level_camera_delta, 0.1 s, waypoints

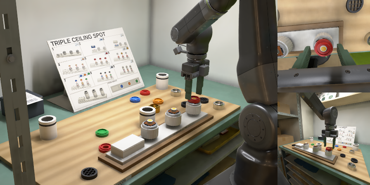R 206 455 1181, 0 100 0, 67 0 75, 59. Base. Camera 574, 1 36 93, 100 -1 0

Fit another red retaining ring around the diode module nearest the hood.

R434498601500499500500 B500500500
